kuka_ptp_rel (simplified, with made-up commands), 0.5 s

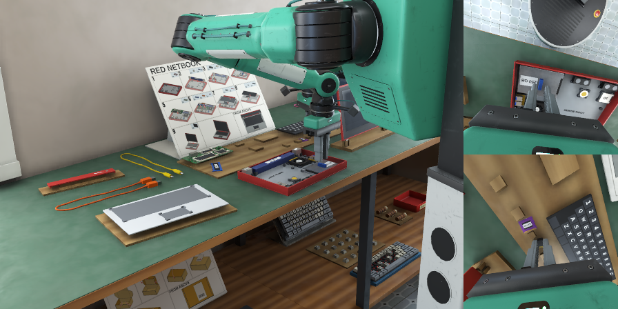R joints 82 16 -107 68 -91 69 -37, 682 -78 27, 0 -1 -100, 100 2 0, 11. L joints 86 22 -115 118 73 -69 -56, 412 43 45, 0 0 -100, -41 91 0, 15. Torso joints 673. Base. Camera -861 807 582, 88 -34 -34, -37 -93 -3

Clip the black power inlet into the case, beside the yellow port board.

R: PTP_REL {A1 3.68, A2 1.44, A3 0.70, A4 9.63, A5 -0.20, A6 2.56, A7 3.21}
R: GRIP(0.0)
L: PTP_REL {A1 0.54, A2 11.29, A3 3.16, A4 -2.86, A5 3.51, A6 -1.16, A7 26.72}
L: GRIP(35.9)
